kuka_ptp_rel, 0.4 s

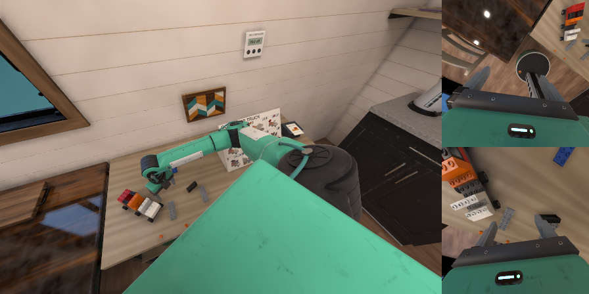R joints 55 30 -82 99 -122 85 55, 520 -99 117, 0 0 -100, 23 -97 0, 84. L joints 143 78 -122 129 111 -100 50, 390 373 501, 0 0 -100, 0 -100 0, 110. Torso joints 772. Base. Head -46 49. Camera 109 -56 797, 46 -47 -75, -72 -70 0

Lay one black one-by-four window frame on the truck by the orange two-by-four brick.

R: PTP_REL {A1 -4.06, A2 12.28, A3 0.10, A4 5.16, A5 -1.11, A6 -5.49, A7 2.86}
L: PTP_REL {A1 0.02, A2 -0.08, A3 0.03, A4 -0.10, A5 0.08, A6 -0.03, A7 -0.03}
